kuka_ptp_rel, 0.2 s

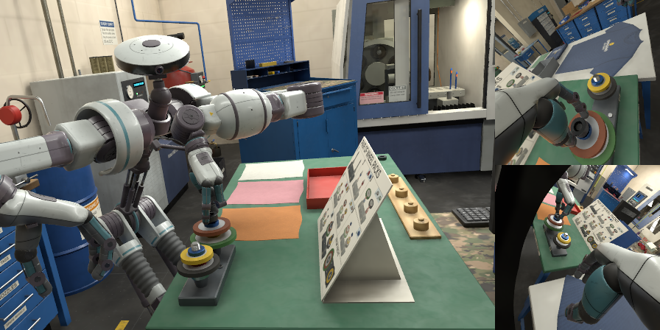R joints -12 94 54 80 127 -92 -74, 583 -656 226, 0 -1 -100, 32 95 -1, 58, tips 21 18 154, 30 97 155, 6 97 155. L joints 125 10 -88 124 58 -91 90, 507 -222 145, 0 0 -100, -92 40 0, 7, tips -1 -38 153, 44 -74 155, 9 -55 87. Torso joints 386. Base. Camera 1184 -946 546, -57 77 -28, 82 57 -11

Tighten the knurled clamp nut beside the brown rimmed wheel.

R: PTP_REL {A1 0.06, A2 -0.08, A3 0.04, A4 0.05, A5 -0.05, A6 -0.05, A7 0.02}
R: GRIP(58.8)
L: PTP_REL {A1 0.03, A2 -0.05, A3 0.01, A4 0.04, A5 0.01, A6 -0.06, A7 0.06}
L: GRIP(16.9)
L: SET_thumb({thumb_x 9.5, thumb_y 8.0, thumb_z 0.3})
L: SET_index({index_x -8.4, index_y -7.7, index_z 0.1})
